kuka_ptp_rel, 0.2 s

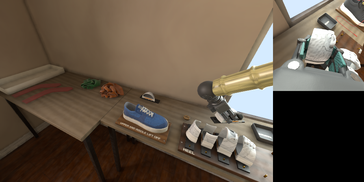R joints 147 35 19 122 -93 -81 -36, 638 -430 119, 11 -70 -70, -99 -14 -1, 52. Torso joints 516. Camera 139 9 565, 83 9 -55, 11 -99 0

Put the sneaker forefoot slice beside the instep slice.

PTP_REL {A1 0.33, A2 -0.08, A3 -0.78, A4 -2.93, A5 8.67, A6 -4.57, A7 6.08}
GRIP(42.5)
